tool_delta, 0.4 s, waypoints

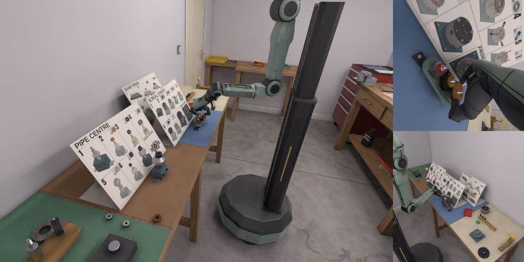R 51 602 1298, 19 87 45, -97 8 24, 30, tips 21 22 133, 22 89 132, 8 54 76, -14 51 68. Base. Camera 654, 2 49 87, 100 -3 0

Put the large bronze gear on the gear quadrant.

R500500500500500500502t499499502i500501503m500499501r500500500 B500500500
